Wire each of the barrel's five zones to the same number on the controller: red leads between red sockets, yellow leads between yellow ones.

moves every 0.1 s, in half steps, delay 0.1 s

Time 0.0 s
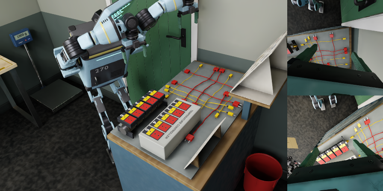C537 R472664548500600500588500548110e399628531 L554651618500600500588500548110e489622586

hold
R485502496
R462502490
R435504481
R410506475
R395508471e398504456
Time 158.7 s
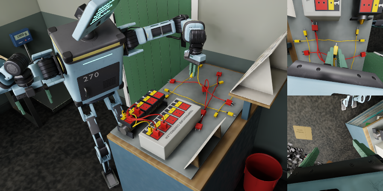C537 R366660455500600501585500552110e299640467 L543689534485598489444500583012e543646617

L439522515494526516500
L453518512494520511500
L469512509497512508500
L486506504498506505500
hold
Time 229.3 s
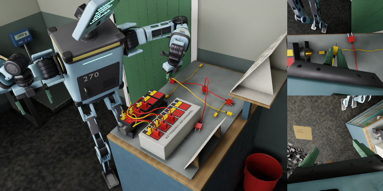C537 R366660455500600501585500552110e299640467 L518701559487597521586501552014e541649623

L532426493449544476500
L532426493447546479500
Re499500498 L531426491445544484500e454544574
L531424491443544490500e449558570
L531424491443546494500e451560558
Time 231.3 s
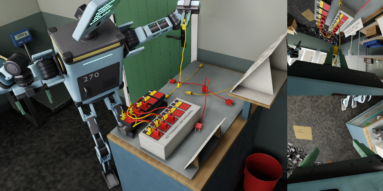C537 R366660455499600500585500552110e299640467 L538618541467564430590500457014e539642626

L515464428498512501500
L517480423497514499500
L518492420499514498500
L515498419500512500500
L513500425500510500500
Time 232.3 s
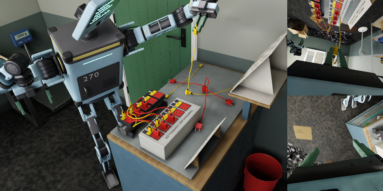C537 R366659455500600500585500552110e299640467 L546612505453563438579500439014e543627592

L504502474500504500500
L503500481500502500500
L502500490500502500500
hold
hold
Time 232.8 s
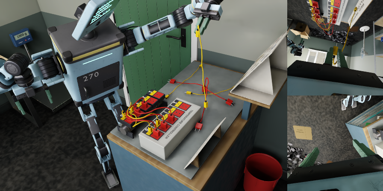C537 R366660455500600500585500552110e299639467 L547613500451563440577500436014e541624584

hold
hold
hold
hold
hold
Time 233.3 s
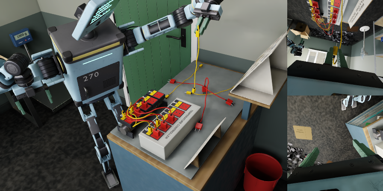C537 R366660455500600500585500552110e299639467 L547613500451563440577500436014e541624584

hold
hold
hold
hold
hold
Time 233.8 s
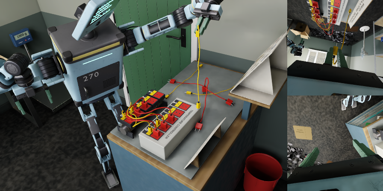C537 R366660455500600500585500552110e299639467 L547613500451563440577500436014e541624584

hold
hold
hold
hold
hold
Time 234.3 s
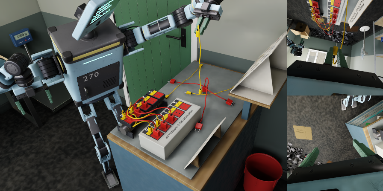C537 R366660455500600500585500552110e299639467 L547613500451563440577500436014e541624584

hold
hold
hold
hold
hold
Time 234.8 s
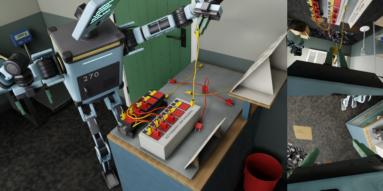C537 R366660455500600500585500552110e299639467 L547613500451563440577500436014e541624584

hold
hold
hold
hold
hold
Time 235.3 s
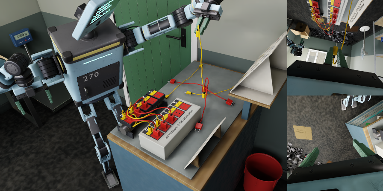C537 R366660455500600500585500552110e299639467 L547613500451563440577500436014e541624584

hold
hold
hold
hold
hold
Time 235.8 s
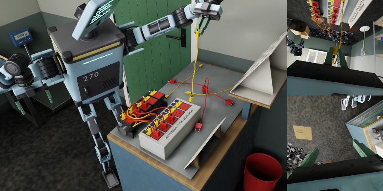C537 R366660455500600500585500552110e299639467 L547613500451563440577500436014e541624584

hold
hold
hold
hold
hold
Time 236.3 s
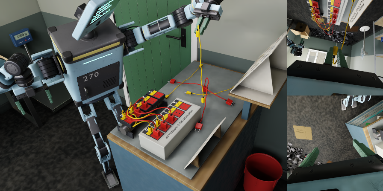C537 R366660455500600500585500552110e299639467 L547613500451563440577500436014e541624584

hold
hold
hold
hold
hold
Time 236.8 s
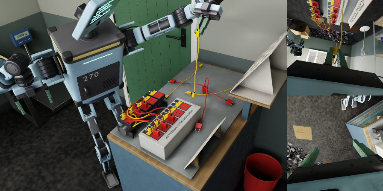C537 R366660455500600500585500552110e299639467 L547613500451563440577500436014e541624584

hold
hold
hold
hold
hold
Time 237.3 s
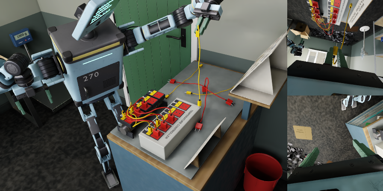C537 R366660455500600500585500552110e299639467 L547613500451563440577500436014e541624584

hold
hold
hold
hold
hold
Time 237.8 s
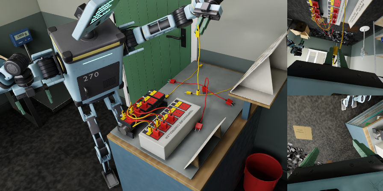C537 R366660455500600500585500552110e299639467 L547613500451563440577500436014e541624584

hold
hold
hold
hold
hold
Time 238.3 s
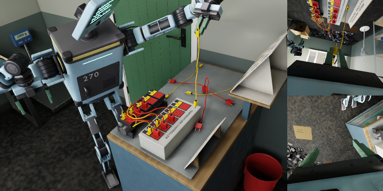C537 R366660455500600500585500552110e299639467 L547613500451563440577500436014e541624584

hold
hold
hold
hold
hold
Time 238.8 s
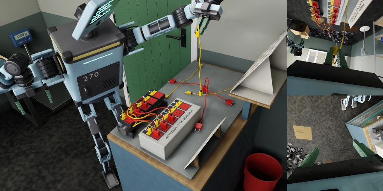C537 R366660455500600500585500552110e299639467 L547613500451563440577500436014e541624584

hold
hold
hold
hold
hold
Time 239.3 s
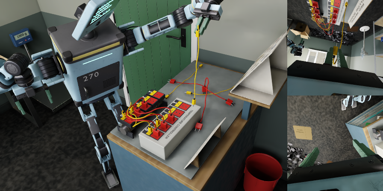C537 R366660455500600500585500552110e299639467 L547613500451563440577500436014e541624584

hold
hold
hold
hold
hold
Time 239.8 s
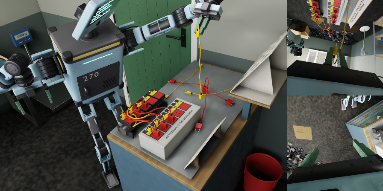C537 R366660455500600500585500552110e299639467 L547613500451563440577500436014e541624584

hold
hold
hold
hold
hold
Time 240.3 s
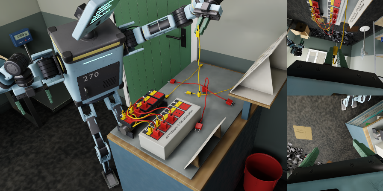C537 R366660455500600500585500552110e299639467 L547613500451563440577500436014e541624584

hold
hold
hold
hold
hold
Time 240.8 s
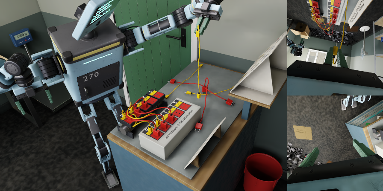C537 R366660455500600500585500552110e299639467 L547613500451563440577500436014e541624584

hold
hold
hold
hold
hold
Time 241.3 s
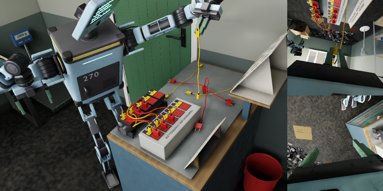C537 R366660455500600500585500552110e299639467 L547613500451563440577500436014e541624584

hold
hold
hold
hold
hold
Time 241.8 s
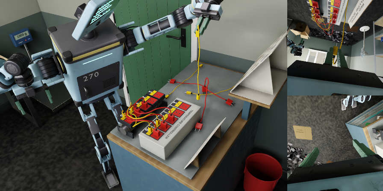C537 R366660455500600500585500552110e299639467 L547613500451563440577500436014e541624584

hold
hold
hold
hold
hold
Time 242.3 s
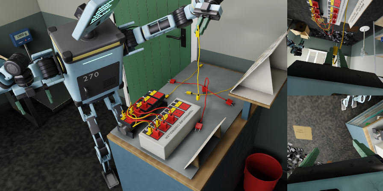C537 R366660455500600500585500552110e299639467 L547613500451563440577500436014e541624584

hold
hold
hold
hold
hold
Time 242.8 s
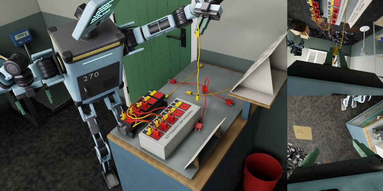C537 R366660455500600500585500552110e299639467 L547613500451563440577500436014e541624584

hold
L487512501
L477526501
L472532501
L471534499
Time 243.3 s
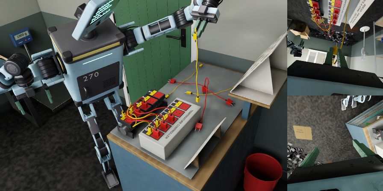C537 R366660455500600500585500552110e299640467 L544616500451563440577500437014e542627587

L468536487
L467538475
L468544466e502512504
L468546461
L468548461
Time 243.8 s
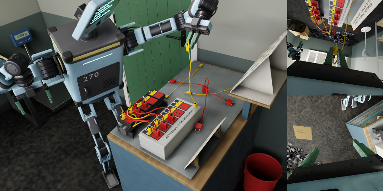C537 R366660455499600501585500552110e299640467 L535628494451563440577500436014e544632590

L468554461
L468570461
L465582465
L452586479498500501500e506530513
L438586498e505524526
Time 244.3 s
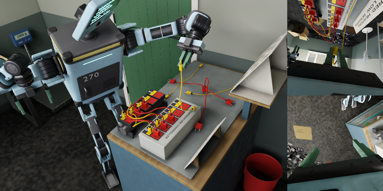C537 R366660455500600500585500552110e299640467 L524649483451563440577500436014e545640589

L425576519
L414570533
L411566540
L408566544
L408562544
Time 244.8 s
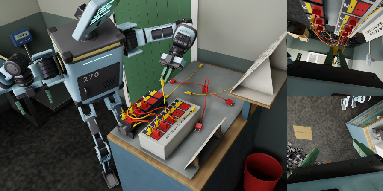C537 R366660455500600500585500552110e299640467 L503667491451563440578500437014e546645597

L410562543e499506518
L412562542
L414560539
L429554533
L447550525
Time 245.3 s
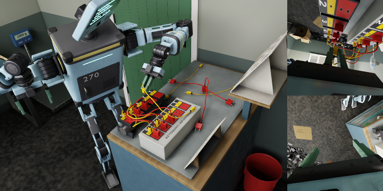C537 R366660455500600500585500552110e299640467 L478684502451563440577500437014e546648601

L468548516
L482548510
L493544503
L498534501
L502520499
